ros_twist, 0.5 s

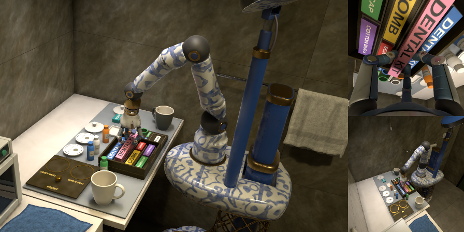R 407 46 908, 7 -7 -100, 100 1 7, 30, tips 0 -26 147, 17 13 144, -16 13 144. Base. Camera -69 1313 1798, 19 -85 -48, -95 -28 11

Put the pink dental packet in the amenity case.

twist: {linear: {x: -0.002, y: 0.005, z: -0.034}, angular: {x: 0.00, y: 0.02, z: -0.01}}
gripper: {position: 0.015}
thumb: {thumb_x: 0.000, thumb_y: 0.000, thumb_z: 0.000}
index: {index_x: 0.000, index_y: 0.000, index_z: 0.000}
middle: {middle_x: 0.000, middle_y: 0.000, middle_z: 0.000}
cmd_vel: {linear: {x: 0.000, y: 0.000}, angular: {z: 0.000}}
